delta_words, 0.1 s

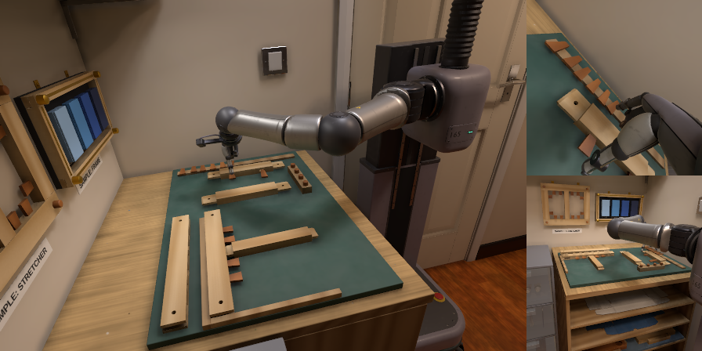R -136 390 834, -1 100 3, -16 -3 99, 61, tips 12 -11 103, 13 89 104, 5 37 64, -8 34 56. Base. Camera 449, -4 46 88, 100 8 0

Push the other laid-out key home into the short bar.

R right 5 near 1 ccw 3 close 13t501509500i500488497m500500498r500500500
